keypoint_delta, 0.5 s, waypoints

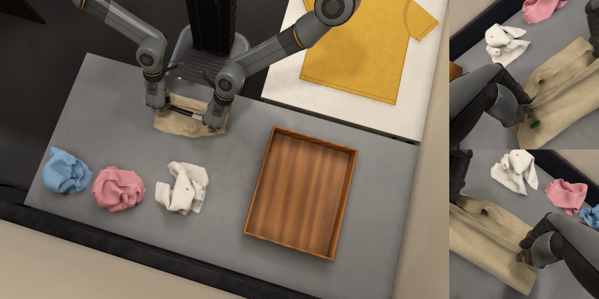R -204 1123 400, 15 98 10, -25 14 -96, 0, tips 16 40 124, 24 52 125, 6 49 126, -13 48 121. L -50 1121 343, -7 98 17, 33 -13 93, 0, tips 16 -31 123, 23 -45 123, 6 -45 124, -13 -48 121. Base. Camera 1165, 0 98 20, 100 0 0

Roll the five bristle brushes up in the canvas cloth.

R498500495507497530491505466t500480499i502523500m500522499r499518500 L499500496509497526489504469t501509501i503473502m500475502r498478500 B500500500
